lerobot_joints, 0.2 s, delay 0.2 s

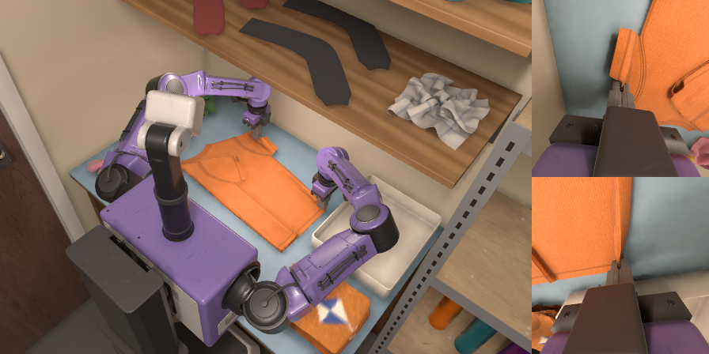R joints 109 20 57 84 -45 -79 -12, 548 -86 27, 0 0 -100, 100 -4 0, 4. L joints 117 23 31 65 -22 -76 -51, 628 268 44, 0 0 -100, -100 0 0, 4. Torso joints 642. Base. Camera -269 -476 1189, 51 39 -76, 65 -76 4
{"right_j1.pos": 109.3, "right_j2.pos": 19.9, "right_j3.pos": 56.5, "right_j4.pos": 83.6, "right_j5.pos": -44.9, "right_j6.pos": -79.0, "right_j7.pos": -11.8, "right_grip.pos": 5, "left_j1.pos": 116.9, "left_j2.pos": 22.5, "left_j3.pos": 31.3, "left_j4.pos": 65.2, "left_j5.pos": -21.7, "left_j6.pos": -75.5, "left_j7.pos": -50.9, "left_grip.pos": 5, "t1.pos": 642.3, "forward.pos": 0.0, "left.pos": 0.0, "turn_left.pos": 0.0}

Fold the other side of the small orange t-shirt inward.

{"right_j1.pos": 111.1, "right_j2.pos": 20.7, "right_j3.pos": 56.3, "right_j4.pos": 86.3, "right_j5.pos": -44.5, "right_j6.pos": -79.1, "right_j7.pos": -10.4, "right_grip.pos": 7, "left_j1.pos": 125.9, "left_j2.pos": 26.2, "left_j3.pos": 29.0, "left_j4.pos": 76.9, "left_j5.pos": -22.9, "left_j6.pos": -74.8, "left_j7.pos": -47.8, "left_grip.pos": 6, "t1.pos": 642.4, "forward.pos": 0.2, "left.pos": 0.0, "turn_left.pos": 0.0}
